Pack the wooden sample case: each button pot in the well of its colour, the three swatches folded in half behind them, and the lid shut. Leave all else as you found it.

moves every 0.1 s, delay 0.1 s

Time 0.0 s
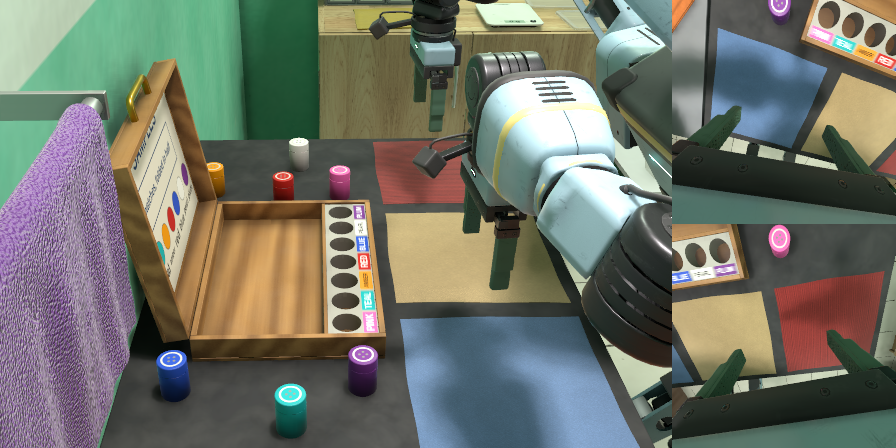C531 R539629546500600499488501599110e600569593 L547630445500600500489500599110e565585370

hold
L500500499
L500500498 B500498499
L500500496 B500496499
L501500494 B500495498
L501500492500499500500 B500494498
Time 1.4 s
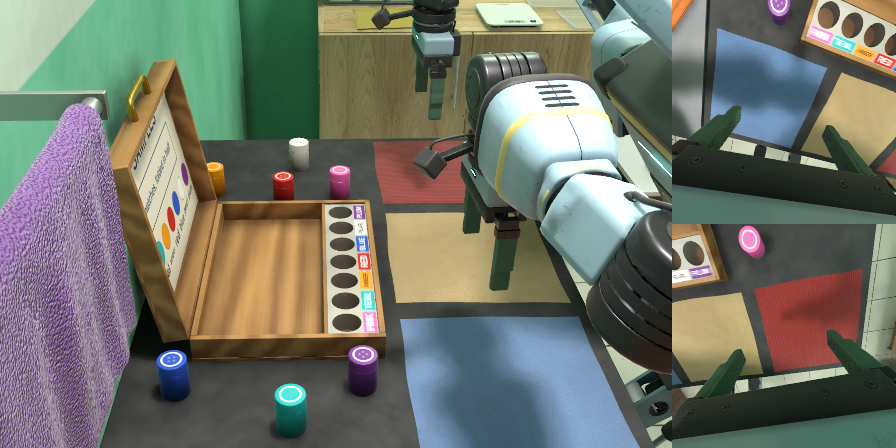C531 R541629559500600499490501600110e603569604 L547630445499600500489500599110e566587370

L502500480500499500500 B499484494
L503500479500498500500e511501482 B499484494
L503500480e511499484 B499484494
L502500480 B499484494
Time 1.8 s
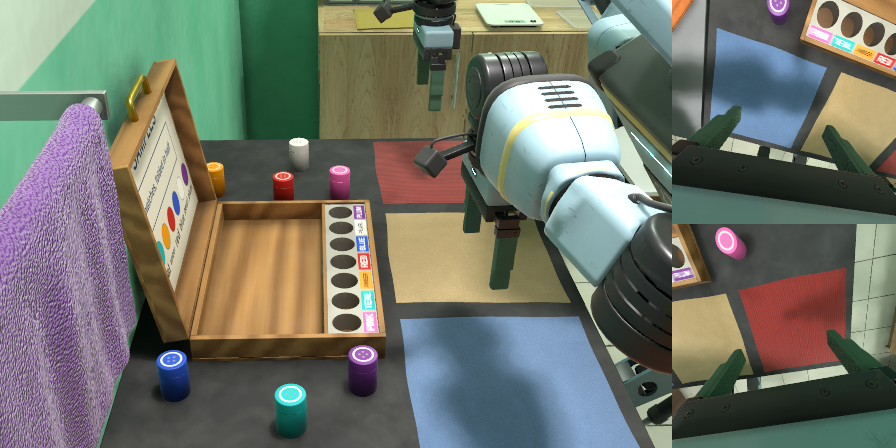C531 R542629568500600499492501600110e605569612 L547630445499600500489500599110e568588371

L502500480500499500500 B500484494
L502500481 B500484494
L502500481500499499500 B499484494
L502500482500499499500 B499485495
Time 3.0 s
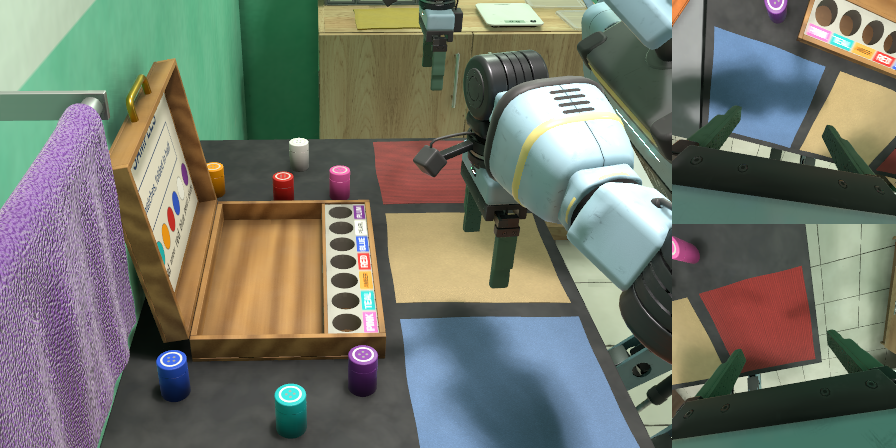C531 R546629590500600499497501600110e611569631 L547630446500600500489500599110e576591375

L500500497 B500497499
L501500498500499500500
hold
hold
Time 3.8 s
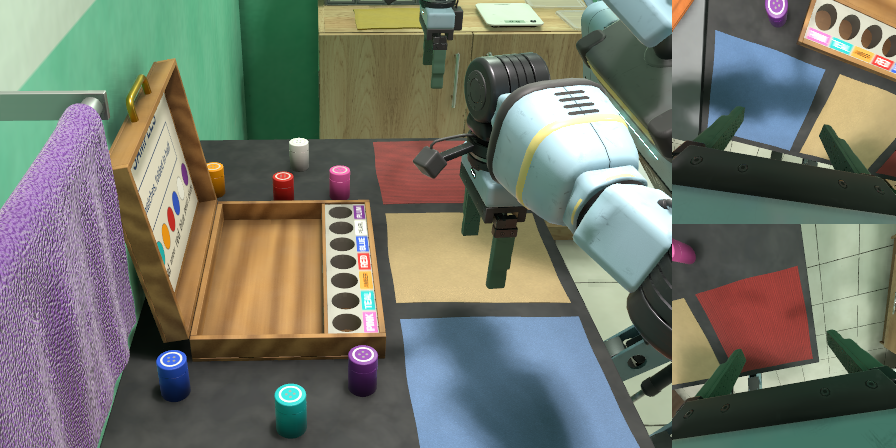C531 R546629592500600499497501600110e611568633 L544631445496600500490500599101e577593374

L477515486499503511500
L472517484499504514490
L470518483500504515500
L470517483500504515490
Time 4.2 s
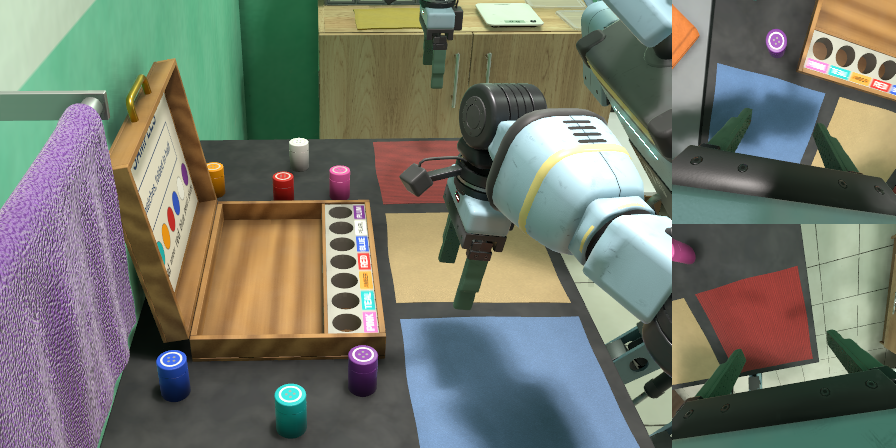C531 R546629592500600499497501600110e611568633 L535637440481598500495499600080e580597371

L470517483499505515500
L471517484499505514493e512509491
L475515486500504512500
L480511489500503510500
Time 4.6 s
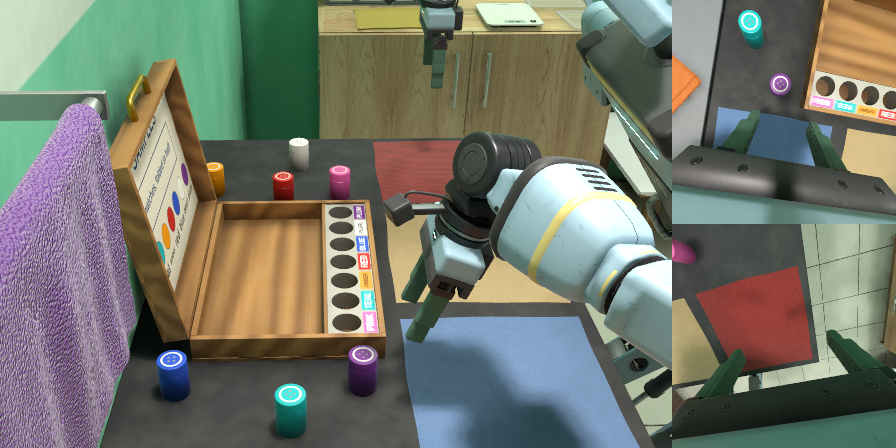C531 R546629592500600499497501600110e611568633 L522645433461592501502499600063e585602366

L486508492500502508500
L491505495500501505500
L496502498
L498501499500500501497
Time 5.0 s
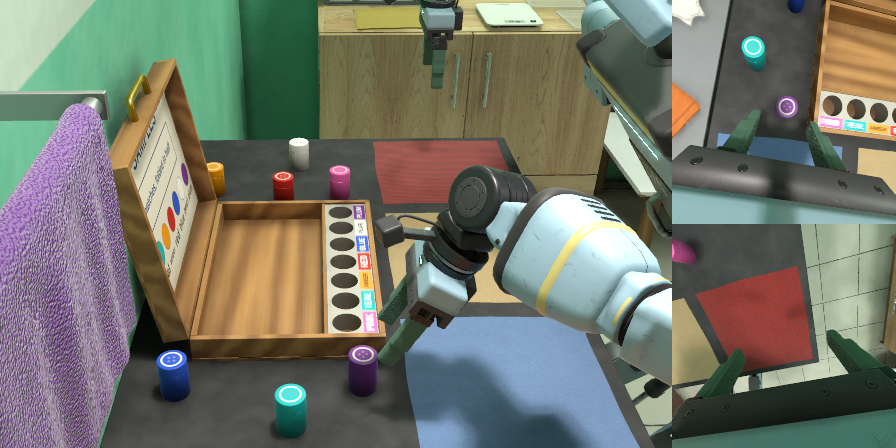C531 R546629592500600499497501600110e611568633 L516648429451587503505500600063e589605364

hold
hold
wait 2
L499501500
L498503501
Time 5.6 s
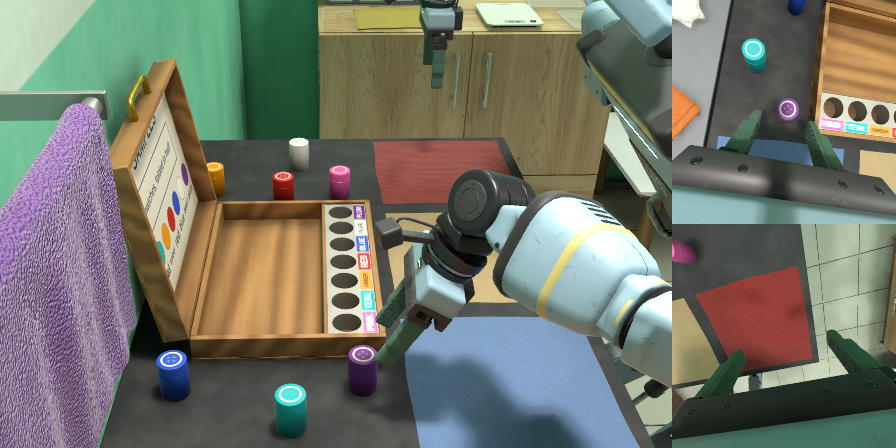C531 R546629592500600499497501600110e611568633 L515649429450587503505500600060e589605364

L496507501
L493510501
L491512502
L491514503
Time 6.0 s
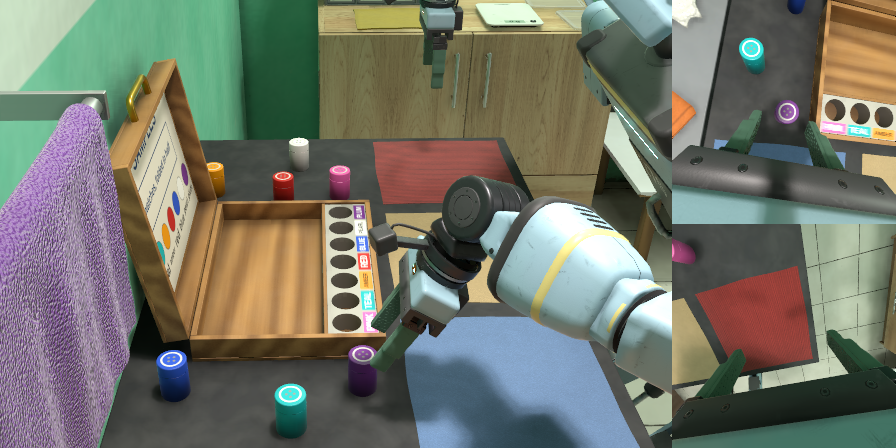C531 R546629592500600499497501600110e611568633 L513651429450587503505500600060e588606365

L491513502
L493511501
L495508501
L497505501
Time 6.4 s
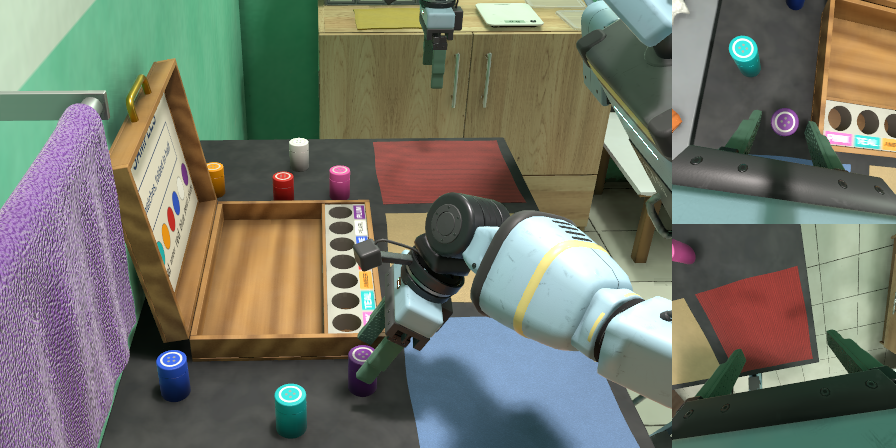C531 R546629592500600499497501600110e611568633 L510657430450587503506500600060e585609367

hold
L500500500
L500500500500500500494
hold
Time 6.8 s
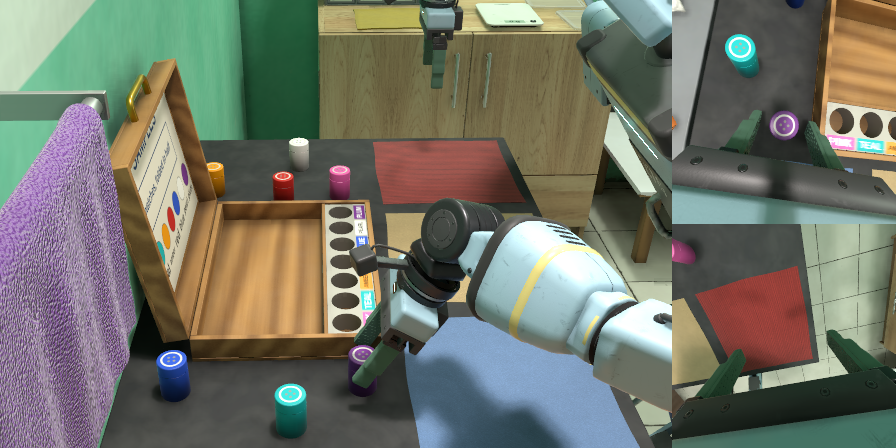C531 R546629592500600499497501600110e611568633 L509658430450587503506500600060e584609367

L500500500500500500494
hold
L500500500500500500494
hold
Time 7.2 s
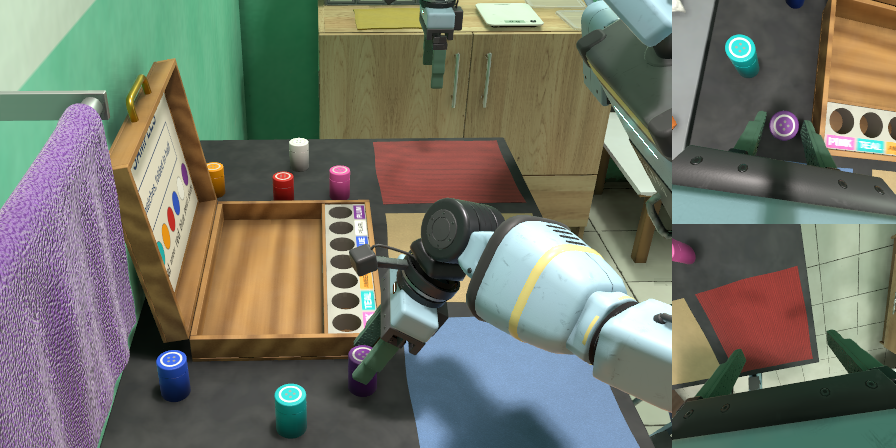C531 R546629592500600499497501600110e611568633 L509658430450587503505500600047e584609367

L500500500500500500494
hold
L500500500500500500494
hold
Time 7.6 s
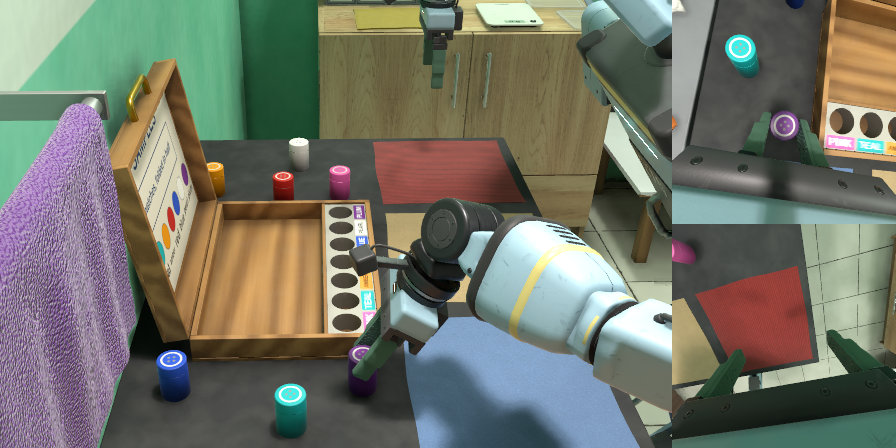C531 R546629592500600499497501600110e611568633 L509658430450587503505500600036e584609367

L500500500500500500494
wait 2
L500495500
L500489500
L500482501
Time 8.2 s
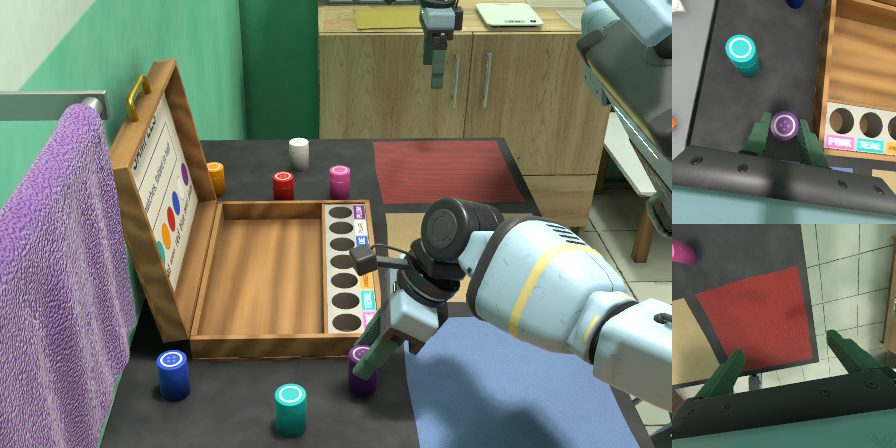C531 R546629592500600499497501600110e611568633 L509658430450587503505500600034e584609367

L500477503
L499472511500501500500
L498472520500503500500e486485512
L497480529500505500500e483487514
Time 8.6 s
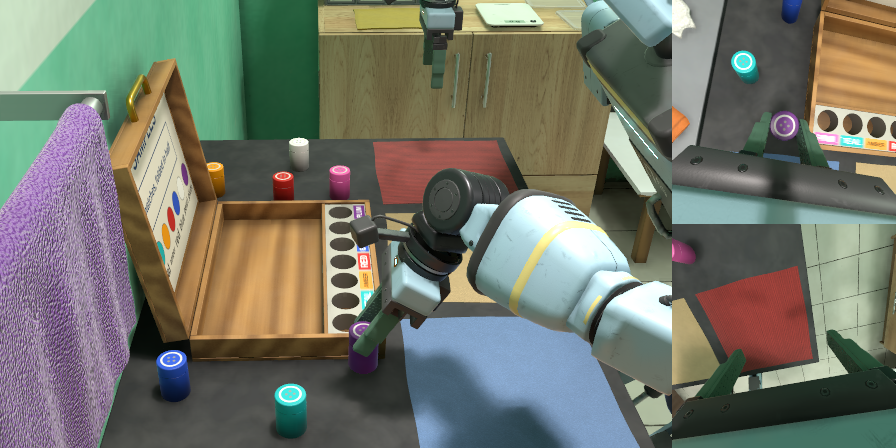C531 R546629591500600499497501600110e611568633 L509648432450587503506500600034e583605368

L497492534500506500500
L497499537500507500500
L496499540500507500500
L497500541500507500500
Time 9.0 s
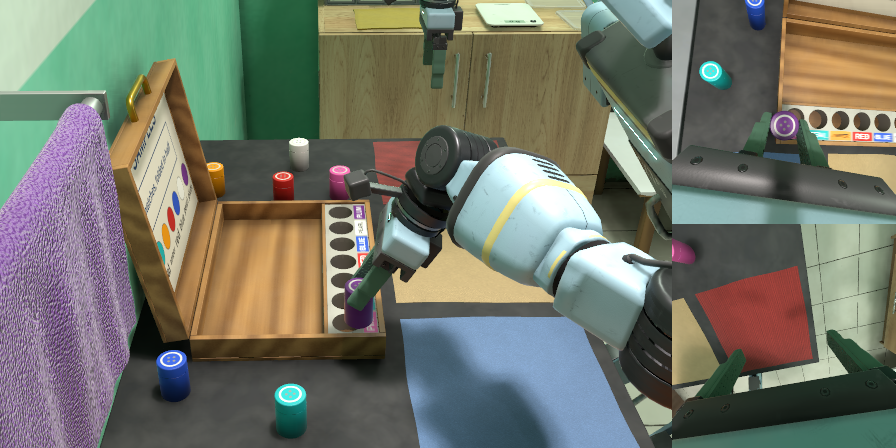C531 R546629592500600499497501600110e611569633 L508643449451587508516500599034e572602378

L497500542500507500500
L496500544500507501500
L496500544500507501500e480497529
L497500545501508500500e481495532
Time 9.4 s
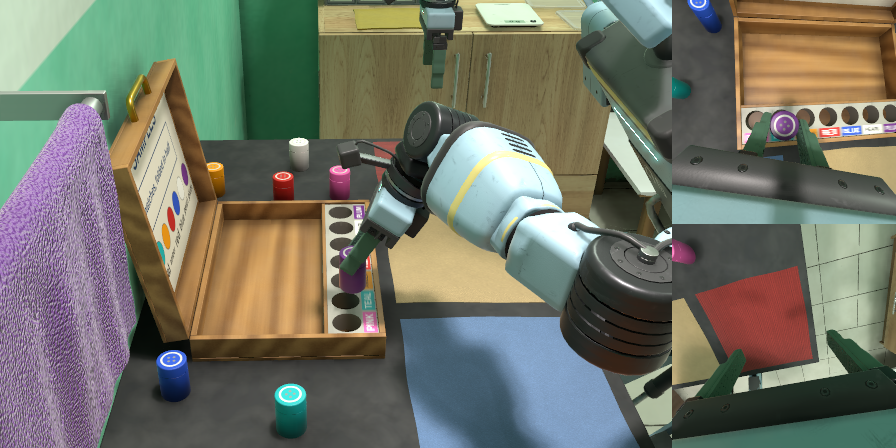C531 R546629592500600499497501600110e611569633 L506643465452587512525501597034e564602387

L497499545501508500500
L497500545500508500500
L497500545500508500500
L497499544500507500500
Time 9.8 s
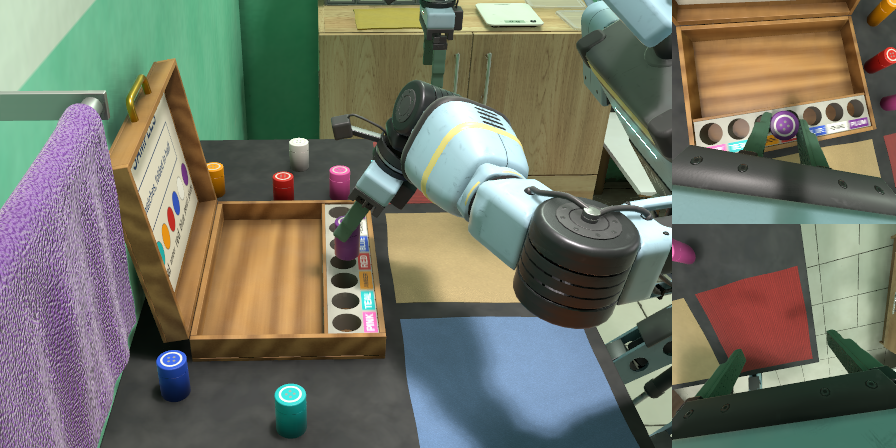C531 R546629592500600499497501600110e611568633 L505643485453587518536500593034e557600401

L497499542500507500500
L497500540501507501500
L497500539501506501500
L497500537500506500500
